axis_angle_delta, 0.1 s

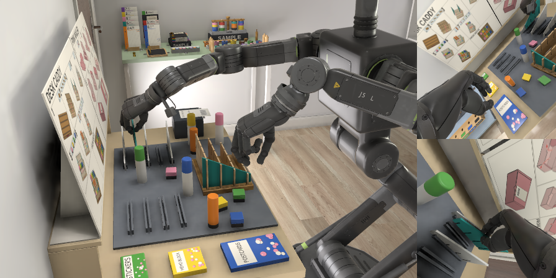R 707 -148 120, 12 -45 -89, 99 13 7, 0, tips 15 39 124, 23 53 125, 6 52 125, -10 42 56, -22 42 51. L 450 339 239, 0 0 -100, -97 25 0, 14, tips 15 -32 125, 23 -62 125, 6 -61 126, -10 -40 66, -21 -39 59. Base. Camera 693 1106 676, -16 -88 -44, -98 19 -2

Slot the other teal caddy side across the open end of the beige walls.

right position: 0.0 0.0 2.1; rotation: 0.03 0.02 1.00 5.1; gripper: 0.0; thumb: 0.2 1.5 -0.6; index: -0.2 -0.8 -0.3; middle: -0.1 -0.8 -0.4; ring: 0.0 0.0 0.0; little: 0.0 0.0 0.0
left position: 0.0 0.0 0.0; gripper: 1.4; thumb: 0.0 0.0 0.0; index: 0.0 0.0 0.0; middle: 0.0 0.0 0.0; ring: 0.0 0.0 0.0; little: 0.0 0.0 0.0
base: 0.0 0.0 0.0
